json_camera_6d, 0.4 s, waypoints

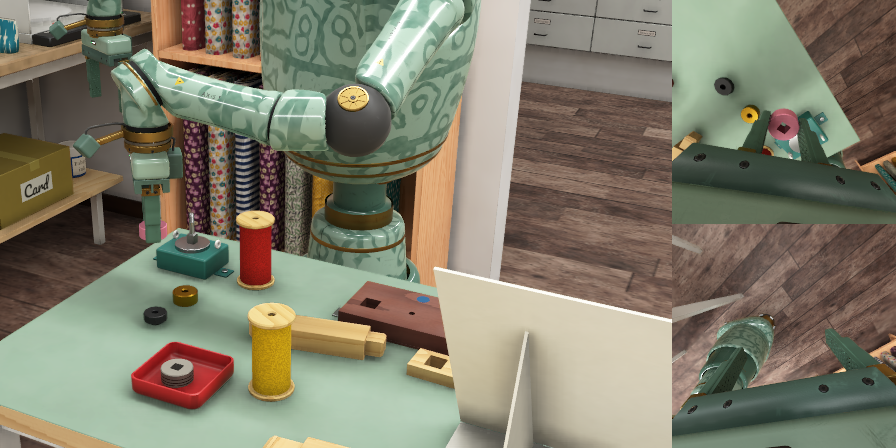R -423 -236 1736, -3 92 40, -63 -33 70, 110. L -262 5 1318, -4 92 40, -25 -39 88, 38. Base. Camera 1432, 3 -92 -40
{"right": {"position": [-0.423, -0.236, 1.736], "rotation": [-0.774, 0.233, -0.588, -0.632, -0.327, 0.703], "gripper": 0.110}, "left": {"position": [-0.262, 0.005, 1.318], "rotation": [-0.968, 0.068, -0.242, -0.249, -0.394, 0.885], "gripper": 0.038}, "base": [0.000, 0.000, 0.000]}

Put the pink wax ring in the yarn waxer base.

{"right": {"position": [-0.423, -0.236, 1.737], "rotation": [-0.774, 0.232, -0.588, -0.632, -0.328, 0.702], "gripper": 0.110}, "left": {"position": [-0.221, -0.051, 1.353], "rotation": [-0.999, -0.012, -0.051, -0.041, -0.404, 0.914], "gripper": 0.035}, "base": [0.000, 0.000, 0.000]}
